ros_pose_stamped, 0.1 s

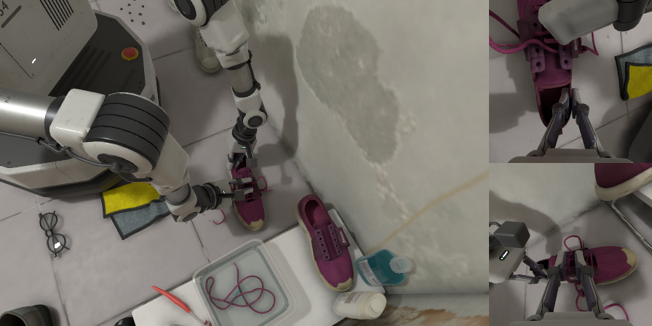R 602 -66 120, 54 62 -57, 47 -78 -41, 16. L 538 6 63, -11 -35 -93, -85 -45 27, 4. Camera 648 -360 947, -8 40 -91, 95 32 5
right_pose: {position: {x: 0.6021, y: -0.0662, z: 0.1204}, orientation: {x: -0.872, y: -0.147, z: -0.359, w: 0.297}}
right_gripper: {position: 0.0158}
left_pose: {position: {x: 0.5380, y: 0.0059, z: 0.0632}, orientation: {x: 0.851, y: -0.492, z: 0.040, w: 0.181}}
left_gripper: {position: 0.0035}

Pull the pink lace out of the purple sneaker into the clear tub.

right_pose: {position: {x: 0.5951, y: -0.0689, z: 0.1213}, orientation: {x: -0.868, y: -0.146, z: -0.367, w: 0.299}}
left_pose: {position: {x: 0.5383, y: 0.0059, z: 0.0636}, orientation: {x: 0.850, y: -0.492, z: 0.042, w: 0.181}}
left_gripper: {position: 0.0004}
